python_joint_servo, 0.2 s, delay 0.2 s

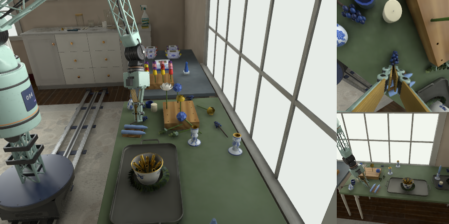R joints 1 56 111 -62 26 11, 737 -143 34, -1 -39 -92, 74 -63 26, 4. Torso joints 158. Base. Camera 849 -1296 689, 4 88 -48, 100 -6 -3
arm.servo_j([0.016, 0.973, 1.945, -1.078, 0.457, 0.191])
arm.gripper.move(0.004)
torso.move(0.158)
base.move(0.000, 0.000, 0.000)

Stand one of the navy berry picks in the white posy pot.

arm.servo_j([0.023, 0.937, 1.955, -1.051, 0.467, 0.161])
arm.gripper.move(0.000)
